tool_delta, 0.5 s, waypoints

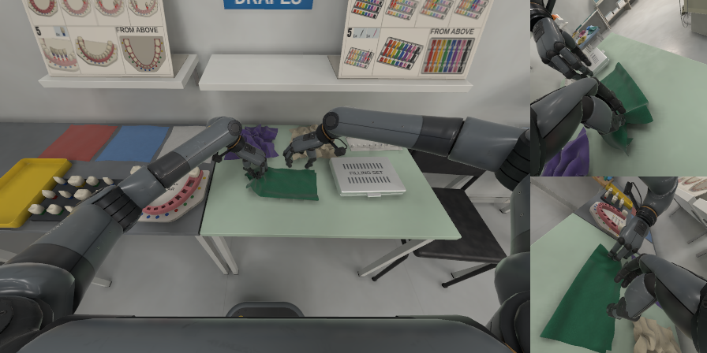R 121 523 465, 0 100 -1, -97 0 24, 44, tips 16 17 123, 26 77 124, 6 77 125, -13 40 66. L -37 578 459, 1 100 -1, -100 1 10, 0, tips 18 -41 122, 24 -56 124, 6 -54 123, -14 -42 56. Base. Head 0 52. Camera 1421, 0 79 61, 100 0 0

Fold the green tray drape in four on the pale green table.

R500500500500500500501t500500500i500500500m500500500r500500500 L498481465500500500500t501490496i499508497m500503499r500501501 B500500500
